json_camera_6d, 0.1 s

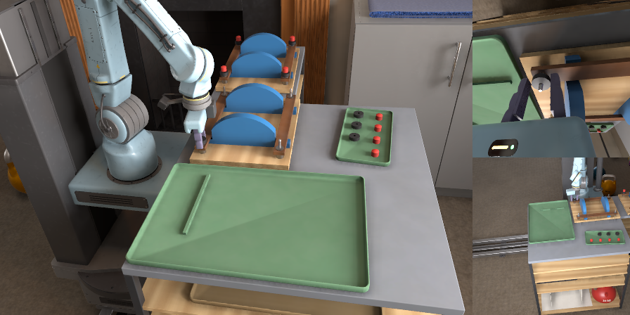R -88 -57 1119, 7 81 58, 9 -59 81, 34. Base. Camera 654, -6 -81 -58
{"arm": {"position": [-0.088, -0.057, 1.119], "rotation": [-0.994, 0.004, 0.113, 0.089, -0.585, 0.806], "gripper": 0.034}, "base": [0.000, 0.000, 0.000]}

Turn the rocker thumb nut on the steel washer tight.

{"arm": {"position": [-0.095, -0.056, 1.118], "rotation": [-0.947, 0.236, -0.218, -0.314, -0.530, 0.788], "gripper": 0.034}, "base": [0.000, 0.000, 0.000]}
